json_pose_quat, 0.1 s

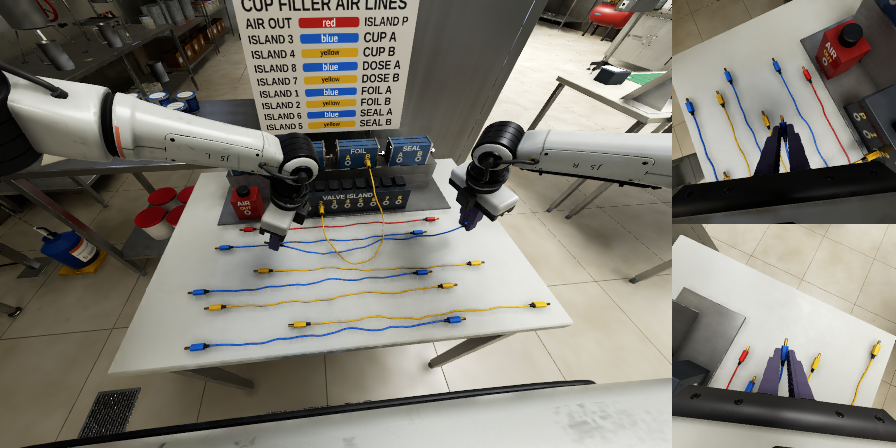R 491 -385 923, 13 -30 -94, -95 -32 -3, 13. L 475 107 925, 10 32 -94, 95 -30 0, 13. Base. Head -5 50. Camera 146 -7 1369, 64 -6 -77, -9 -100 0
{"right": {"position": [0.491, -0.385, 0.923], "rotation": [0.087, 0.799, -0.578, 0.142], "gripper": 0.013}, "left": {"position": [0.475, 0.107, 0.925], "rotation": [0.101, -0.794, -0.584, -0.138], "gripper": 0.013}, "base": [0.000, 0.000, 0.000], "head": [-0.094, 0.872]}

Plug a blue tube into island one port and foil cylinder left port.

{"right": {"position": [0.495, -0.375, 0.934], "rotation": [0.079, 0.819, -0.550, 0.143], "gripper": 0.000}, "left": {"position": [0.475, 0.105, 0.936], "rotation": [0.097, -0.811, -0.559, -0.141], "gripper": 0.000}}
